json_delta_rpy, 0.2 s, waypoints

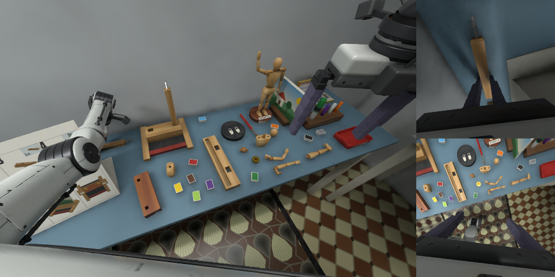R 407 -230 343, 0 0 -100, 0 -100 0, 128. L 521 542 18, -22 45 -86, -90 -43 0, 23. Base. Camera 146 7 607, 63 6 -78, 9 -100 0

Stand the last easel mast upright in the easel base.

{"right": {"position": {"x": 0.7, "y": 0.9, "z": -0.6}}, "left": {"position": {"x": 0.0, "y": 0.0, "z": 13.0}, "rotation": {"roll": 0.1, "pitch": -0.2, "yaw": -0.5}, "grip": 0.00}, "base": {"forward": 0.1, "left": 0.0, "turn_left": 0.0}}
